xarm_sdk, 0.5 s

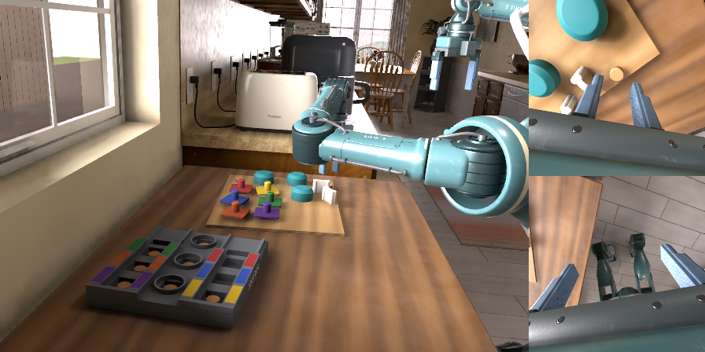R 414 -47 298, 0 0 -100, 0 -100 0, 110. L 513 244 64, 0 0 -100, 18 -98 0, 37. Base. Camera -530 900 416, 87 -39 -30, -39 -92 4
right.set_servo_cartesian([413.9, -47.2, 298.3, 180.0, 0.0, 0.0])
right.set_gripper_position(850)
left.set_servo_cartesian([512.5, 244.3, 64.3, 180.0, 0.1, 10.2])
left.set_gripper_position(283)
base.move(0.0, 0.0, 0.0)

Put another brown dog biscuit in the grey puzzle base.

right.set_servo_cartesian([413.7, -47.2, 298.2, 180.0, 0.0, 0.0])
left.set_servo_cartesian([511.8, 243.9, 46.4, 179.8, -0.1, 10.3])
